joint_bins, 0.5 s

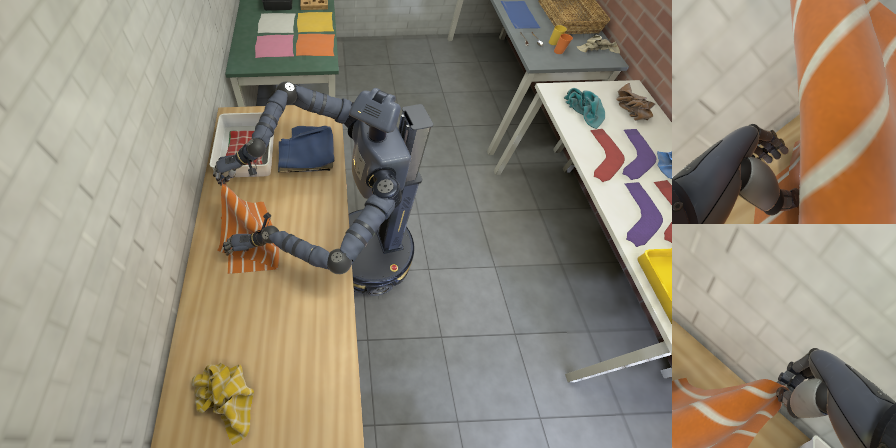R joints 115 15 -107 81 60 -65 79, 695 -20 252, 34 -2 -94, 94 -3 34, 0, tips 16 49 121, 22 57 125, 4 53 124, -13 51 122, -28 53 109. L joints 76 43 -87 88 33 -37 57, 709 180 40, 36 -9 -93, -90 22 -37, 52, tips 15 -13 125, 21 -80 125, 4 -80 125, -13 -81 122, -28 -83 110. Torso joints 587. Base. Camera 458 1005 1423, -12 -52 -85, -97 24 -1

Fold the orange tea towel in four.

124 104 133 107 134 136 119 0 128 128 128 128 128 128 128 128 128 128 128 128 128 128 128 123 155 132 145 121 126 137 137 128 128 128 128 128 128 128 128 128 128 128 128 128 128 128 128 128 128 112
